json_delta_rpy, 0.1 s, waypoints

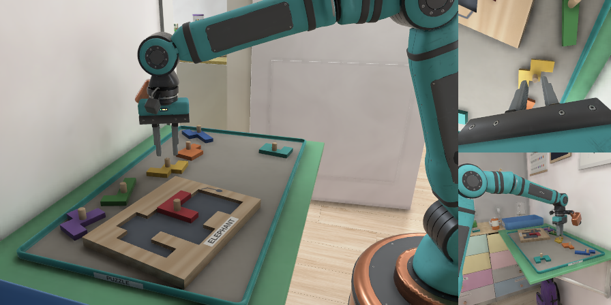R 803 63 60, 0 0 -100, 98 21 0, 27. Camera 579 888 416, 8 -91 -40, -100 -9 0

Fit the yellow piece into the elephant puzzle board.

{"arm": {"position": {"x": 0.7, "y": 0.3, "z": -7.7}, "rotation": {"roll": 0.0, "pitch": -0.1, "yaw": 0.0}}}
